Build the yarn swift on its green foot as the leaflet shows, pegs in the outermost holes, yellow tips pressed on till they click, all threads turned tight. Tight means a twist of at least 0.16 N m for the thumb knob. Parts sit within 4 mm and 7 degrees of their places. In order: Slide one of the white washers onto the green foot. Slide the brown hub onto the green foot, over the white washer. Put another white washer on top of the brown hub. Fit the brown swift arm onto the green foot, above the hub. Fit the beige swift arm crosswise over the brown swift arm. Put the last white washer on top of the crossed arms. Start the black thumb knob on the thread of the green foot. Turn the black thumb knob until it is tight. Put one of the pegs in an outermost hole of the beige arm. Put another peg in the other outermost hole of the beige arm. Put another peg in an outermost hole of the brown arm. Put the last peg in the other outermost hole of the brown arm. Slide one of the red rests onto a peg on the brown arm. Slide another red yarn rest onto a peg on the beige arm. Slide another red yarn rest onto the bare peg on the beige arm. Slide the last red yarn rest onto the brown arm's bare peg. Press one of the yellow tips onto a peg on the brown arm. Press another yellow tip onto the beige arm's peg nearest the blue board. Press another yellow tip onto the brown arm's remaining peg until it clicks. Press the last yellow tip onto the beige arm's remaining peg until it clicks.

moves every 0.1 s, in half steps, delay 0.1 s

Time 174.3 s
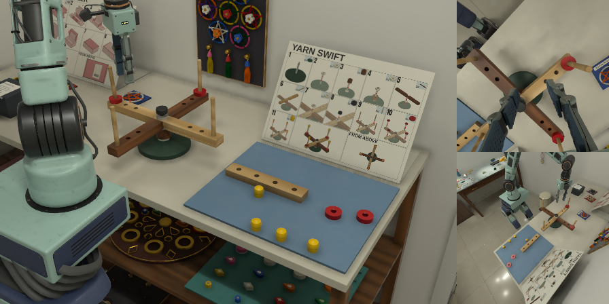C532 R431650588499600501452499588052e411542511

R569522415
R571522417498500498500
R571522421
R575524423
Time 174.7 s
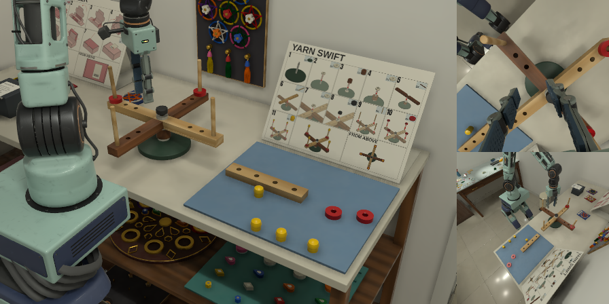C532 R446655569500600501452499588052e417538501

R577524425
R579522427e515498491
R582522429
R584524432
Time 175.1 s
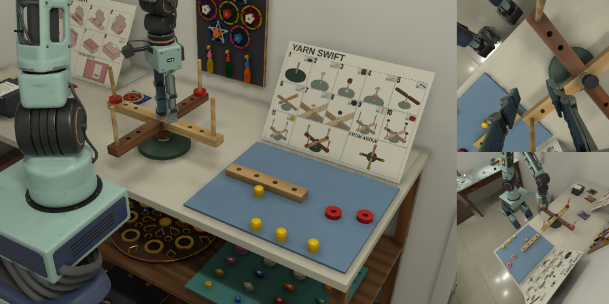C532 R463660553500600500452499588052e422536496

R586524434
R590522436
R588522438
R592522442
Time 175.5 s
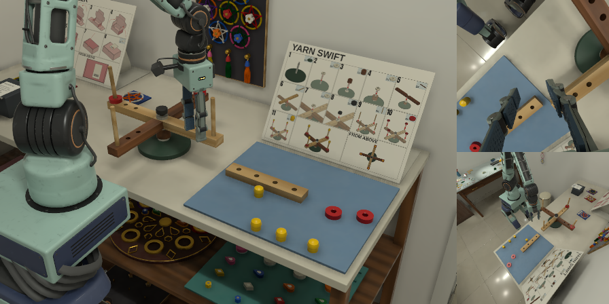C532 R481665539499600501452499588052e428538499

R595524444
R595524448
R595522450
R597520452
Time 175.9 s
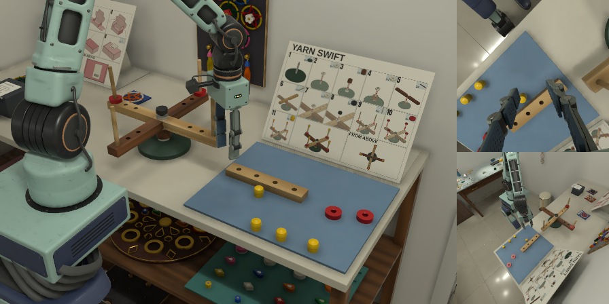C532 R501670527499600501452499588052e440542504

R597522456
R598522460498500498500e569542520
R602522459e571546517
R602520463e573548507
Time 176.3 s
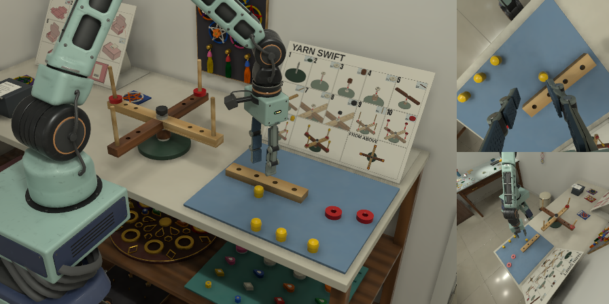C532 R523674517499600500452500588052e455550509

R604520463e576552499
R602522467e574556495
R602522471
R604520473
